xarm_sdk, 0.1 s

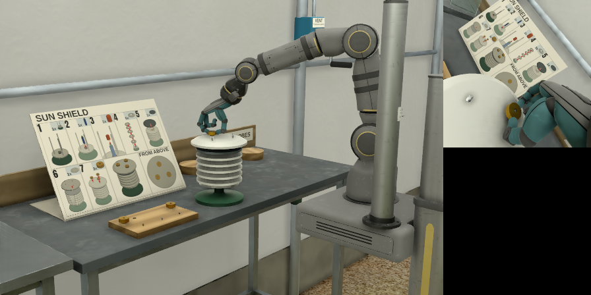R 467 199 1024, -1 0 -100, 95 32 -1, 10, tips 13 23 90, 15 54 91, 6 36 58. Base. Camera -687 1349 1355, 68 -70 -22, -72 -70 0
arm.set_servo_cartesian([467.5, 198.7, 1023.6, -179.5, -0.2, 108.6])
arm.set_gripper_position(106)
arm.move_thumb(13.4, 22.6, 90.2)
arm.move_index(14.6, 54.3, 90.9)
arm.move_middle(5.7, 36.3, 58.2)
base.move(0.0, 0.0, 0.0)

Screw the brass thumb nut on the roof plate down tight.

arm.set_servo_cartesian([466.8, 200.1, 1024.2, -179.8, -0.1, 82.6])
arm.set_gripper_position(0)
arm.move_thumb(14.8, 27.0, 87.9)
arm.move_index(15.8, 47.7, 88.6)
arm.move_middle(5.7, 36.2, 56.5)
base.move(0.1, -0.1, 0.0)
